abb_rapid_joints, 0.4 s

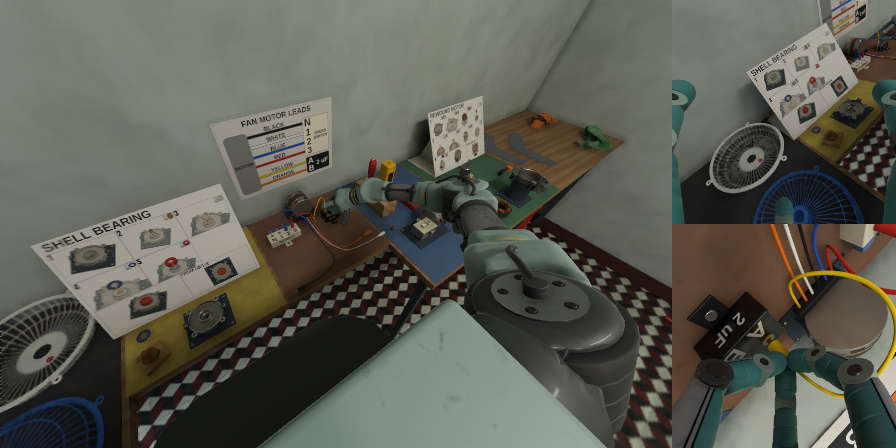R joints 58 53 -83 68 111 -21 -26, 657 -371 62, 68 34 -66, 60 27 76, 2, tips 0 -7 144, 9 6 145, -8 6 145. L joints -31 46 79 110 -89 100 -152, 283 510 375, 80 -54 -25, -50 -84 21, 142, tips 0 82 147, 71 -41 147, -71 -41 147. Torso joints 443. Base. Head -33 48. Camera 89 -42 676, 57 -37 -74, -54 -84 0
T_ROB_R: MoveAbsJ [57.5,53.1,-82.6,67.7,110.7,-21.5,-25.7], vmax, fine, tool0;
T_ROB_R: g_MoveTo 2.2;
T_ROB_R: Set_thumb [0.0,-6.5,144.3];
T_ROB_R: Set_index [9.2,6.4,145.1];
T_ROB_R: Set_middle [-7.5,6.0,145.0];
T_ROB_L: MoveAbsJ [-31.3,45.5,78.6,109.8,-89.4,100.5,-152.4], vmax, fine, tool0;
T_ROB_L: g_MoveTo 142.1;
T_ROB_L: Set_thumb [0.0,82.0,146.6];
T_ROB_L: Set_index [71.1,-41.1,146.5];
T_ROB_L: Set_middle [-71.1,-41.1,146.5];
Set_torso [443.2];
Set_base [0.0,0.0,0.0];
Set_head [-32.8,47.5];

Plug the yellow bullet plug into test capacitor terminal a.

T_ROB_R: MoveAbsJ [59.4,52.7,-85.4,67.8,108.2,-22.5,-21.3], vmax, fine, tool0;
T_ROB_R: g_MoveTo 19.5;
T_ROB_R: Set_thumb [0.0,-20.1,146.5];
T_ROB_R: Set_index [17.9,9.6,146.9];
T_ROB_R: Set_middle [-17.8,10.2,147.0];
T_ROB_L: MoveAbsJ [-31.4,45.5,78.6,109.8,-89.4,100.5,-152.5], vmax, fine, tool0;
Set_base [0.0,0.1,0.0];
Set_head [-32.7,47.5];
